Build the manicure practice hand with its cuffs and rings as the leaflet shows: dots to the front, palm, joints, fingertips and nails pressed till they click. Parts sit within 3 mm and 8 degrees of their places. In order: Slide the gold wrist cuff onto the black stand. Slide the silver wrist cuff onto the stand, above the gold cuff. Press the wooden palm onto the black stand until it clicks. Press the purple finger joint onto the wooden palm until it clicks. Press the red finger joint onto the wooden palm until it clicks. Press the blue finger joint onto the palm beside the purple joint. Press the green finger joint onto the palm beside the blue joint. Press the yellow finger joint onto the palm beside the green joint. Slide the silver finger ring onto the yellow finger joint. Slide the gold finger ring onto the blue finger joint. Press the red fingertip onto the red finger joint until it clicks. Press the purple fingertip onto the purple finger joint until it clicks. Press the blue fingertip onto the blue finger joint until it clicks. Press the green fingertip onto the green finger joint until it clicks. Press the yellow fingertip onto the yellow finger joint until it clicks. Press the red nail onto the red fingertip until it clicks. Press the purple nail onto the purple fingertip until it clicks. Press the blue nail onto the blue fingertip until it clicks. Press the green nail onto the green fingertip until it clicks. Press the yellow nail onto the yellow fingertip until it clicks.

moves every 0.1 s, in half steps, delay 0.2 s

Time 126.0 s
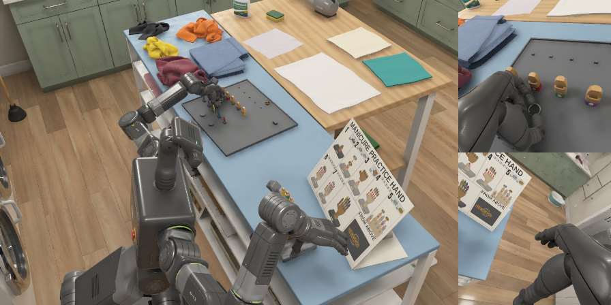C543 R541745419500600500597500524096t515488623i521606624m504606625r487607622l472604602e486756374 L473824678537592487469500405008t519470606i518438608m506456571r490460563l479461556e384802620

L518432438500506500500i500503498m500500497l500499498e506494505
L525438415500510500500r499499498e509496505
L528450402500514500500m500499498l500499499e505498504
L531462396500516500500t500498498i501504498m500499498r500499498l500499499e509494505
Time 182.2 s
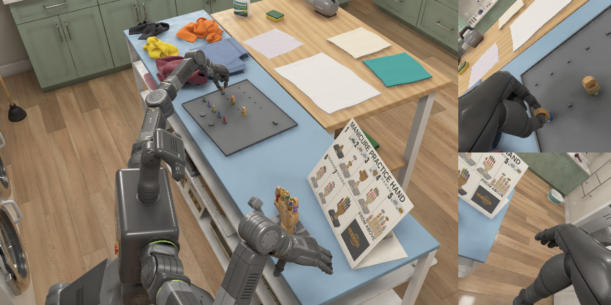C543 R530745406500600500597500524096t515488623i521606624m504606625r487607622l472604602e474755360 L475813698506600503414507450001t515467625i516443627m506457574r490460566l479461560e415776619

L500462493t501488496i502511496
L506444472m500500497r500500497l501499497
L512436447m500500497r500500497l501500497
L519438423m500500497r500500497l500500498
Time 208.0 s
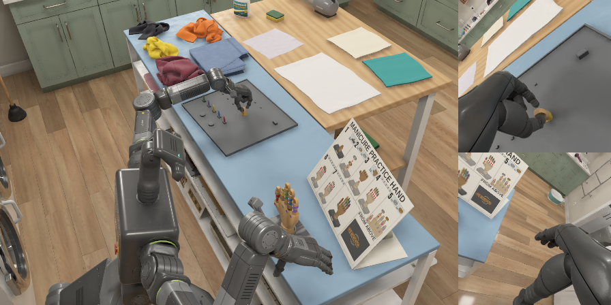C543 R530745406500600500597500524096t515488623i521606624m504606625r487607622l472604602e474755360 L499813656506600504414507450005t515467624i516437625m506456574r490460566l479461560e402780618

Lt500496500i500504500
L499494498t500498499i500501499
L499478498t501494498i501505498m500500499r500500499l500499499
L501458492t501490496i502509497m500500497r500500497l501500497
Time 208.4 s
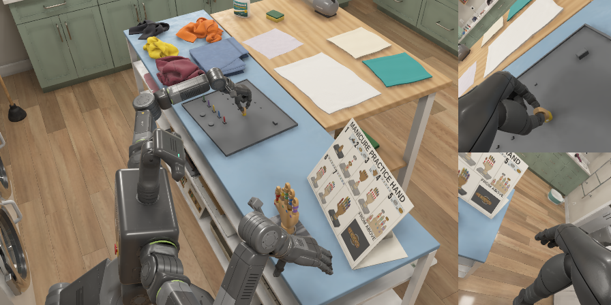C543 R530745406500600500597500524096t515488623i521606624m504606625r487607622l472604602e474755360 L499813656506600504414507450001t515464625i516440625m506456574r490460566l479461560e402780618

L504438466t501489496i502510497l501500497
L510430437m500500497r500500497l501500497
L514434413m500500497r500500497l501500497
L517446401m500500497r500500497
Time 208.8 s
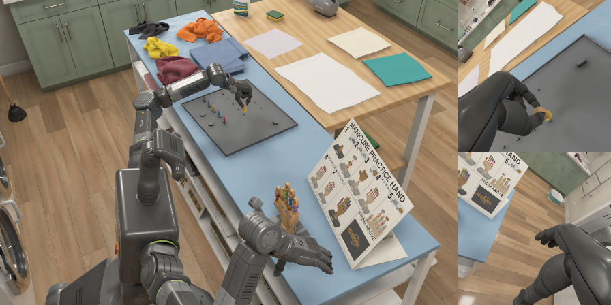C543 R530745406500600500597500524096t515488623i521606624m504606625r487607622l472604602e474755360 L500802650506600504414507450000t515463624i516441625m506456571r490460563l479461556e403778618

L518456395500502500500m500500497r500500497l500500498
Re500502500 L518462393e522478499
L517464391m500500497r500499497l500499498
L518464393
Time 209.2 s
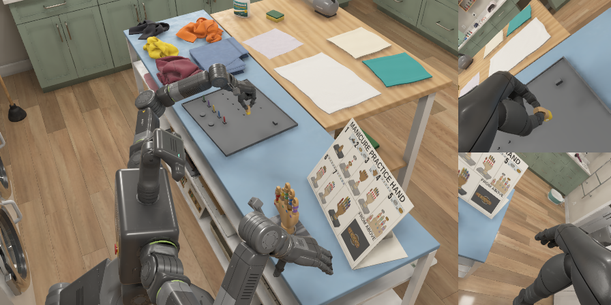C543 R530745406500600500597500524096t515488623i521606624m504606625r487607622l472604602e474755360 L504793631506600504413508451000t515463624i516441625m506456567r490460560l479461554e406776619

L518466390498502501500m500500497
L517466391r499499499l500499499
L517464391
L518466393500502500500m500499499r500499499e556454484
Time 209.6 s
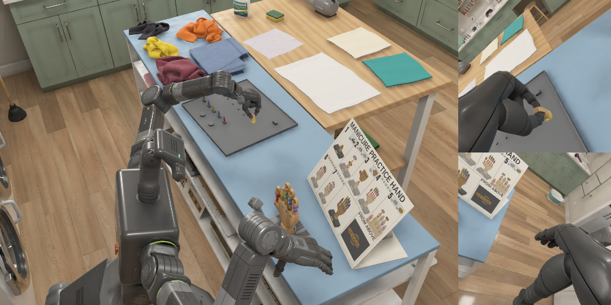C543 R530745406500600500597500524096t515488623i521606624m504606625r487607622l472604602e474755360 L508786608506600504413507451000t515463624i516441625m506456564r491459557l479460552e413771618

L517466391
L515466392498502501500
L517466394r499498499l500499499
L518466393500502500500e568446460
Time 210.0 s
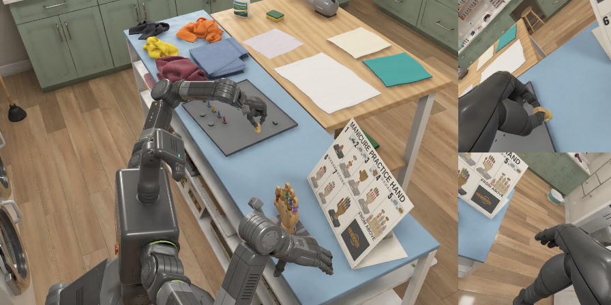C543 R530745406500600500597500524096t515488623i521606624m504606625r487607622l472604602e474755360 L513779583506600504413507452000t515463624i516441625m507455563r490458556l479459551e428760614

L517466391500502500500e566440451
L515464392
L517464394
L517466394500502500500
